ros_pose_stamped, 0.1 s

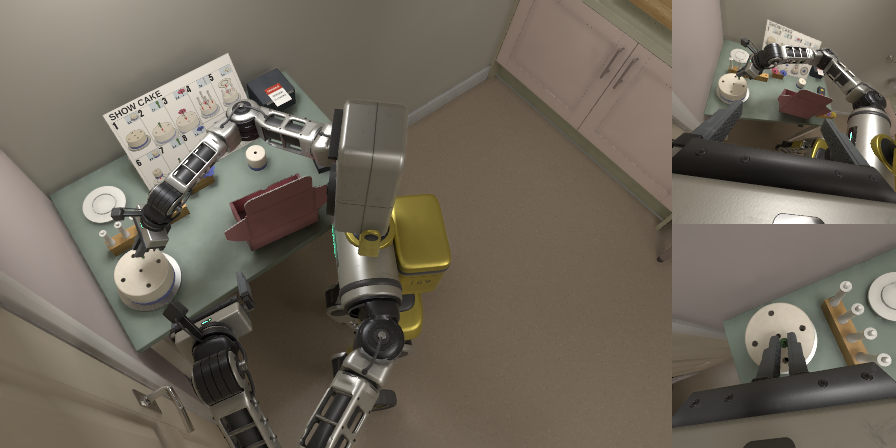R 596 -123 159, 54 20 -82, 35 -94 0, 11. L 347 140 496, 17 -80 -57, -92 -33 19, 110. Base. Camera 172 458 1360, -6 -45 -89, -99 10 2
right_pose: {position: {x: 0.5965, y: -0.1228, z: 0.1594}, orientation: {x: -0.939, y: -0.170, z: -0.294, w: 0.051}}
right_gripper: {position: 0.0113}
left_pose: {position: {x: 0.3472, y: 0.1395, z: 0.4960}, orientation: {x: 0.750, y: -0.473, z: 0.323, w: 0.331}}
left_gripper: {position: 0.1100}
base: {forward: 0.0000, left: 0.0000, turn_left: 0.000}

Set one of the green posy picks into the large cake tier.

right_pose: {position: {x: 0.6086, y: -0.1025, z: 0.1504}, orientation: {x: -0.939, y: -0.168, z: -0.296, w: 0.051}}
right_gripper: {position: 0.0088}
left_pose: {position: {x: 0.3470, y: 0.1392, z: 0.4961}, orientation: {x: 0.749, y: -0.473, z: 0.324, w: 0.331}}
base: {forward: -0.0001, left: 0.0000, turn_left: 0.000}
